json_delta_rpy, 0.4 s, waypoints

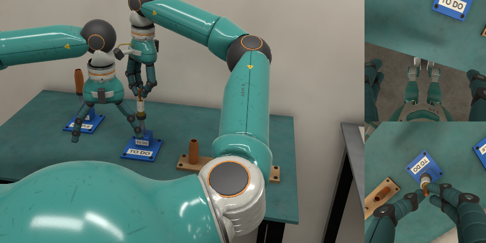R 567 -71 1026, -1 5 -100, 79 61 2, 3, tips 0 -8 145, 12 10 145, -12 14 147. L 409 5 993, 0 0 -100, 0 -100 0, 126, tips 0 75 145, 12 -74 147, -12 -74 147. Base. Camera -417 -122 1502, 86 -5 -50, -5 -100 1

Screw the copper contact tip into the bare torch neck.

{"right": {"position": {"x": 1.3, "y": -1.5, "z": -6.5}, "rotation": {"roll": 0.0, "pitch": 0.0, "yaw": 0.1}, "grip": 0.00, "thumb": {"thumb_x": 0.0, "thumb_y": 4.7, "thumb_z": -2.2}, "index": {"index_x": 0.0, "index_y": -7.1, "index_z": -2.9}, "middle": {"middle_x": 0.0, "middle_y": 0.3, "middle_z": 0.1}}, "left": {"position": {"x": -0.1, "y": 0.0, "z": 0.1}}, "base": {"forward": -0.4, "left": -0.1, "turn_left": 0.0}}
